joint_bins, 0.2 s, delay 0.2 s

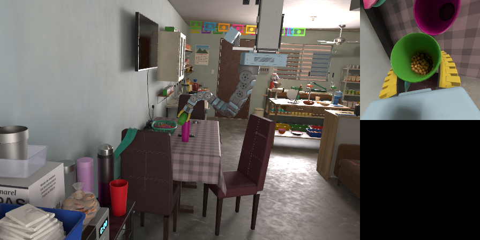R joints 22 9 25 26 63 -33 -101, 634 -287 1057, 44 3 -90, -89 -6 -44, 67. Torso joints 577. Base. Camera 378 2234 1629, 11 -97 -22, -99 -12 5

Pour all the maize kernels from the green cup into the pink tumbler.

141 129 122 125 139 131 129 127 128 128 128 128
